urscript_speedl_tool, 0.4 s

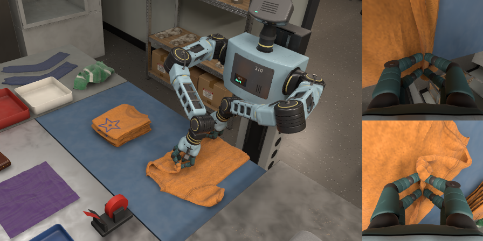R 60 958 999, -30 95 9, -93 -31 21, 0, tips 20 -10 128, 19 6 128, -19 8 128, -19 -8 128. L 186 964 1202, -30 90 30, -64 -43 64, 0, tips 18 9 128, 19 -6 127, -19 -7 127, -19 9 128. Base. Camera 994, 4 60 80, 100 -7 0

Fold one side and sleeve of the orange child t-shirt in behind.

speedl(in_tool([0.000, 0.000, 0.000, 0.00, 0.00, 0.00]), a=5) # right
rq_move(255) # right
set_thumb([0.000, 0.000, 0.000]) # right
set_index([0.000, 0.000, 0.000]) # right
set_middle([0.000, 0.000, 0.000]) # right
set_ring([0.000, 0.000, 0.000]) # right
speedl(in_tool([-0.001, -0.006, -0.001, 0.11, 0.00, 0.00]), a=5) # left
rq_move(255) # left
set_thumb([0.000, 0.000, 0.000]) # left
set_index([0.000, 0.000, 0.000]) # left
set_middle([0.000, 0.000, 0.000]) # left
set_ring([0.000, 0.000, 0.000]) # left
set_base([0.000, 0.000, 0.000])
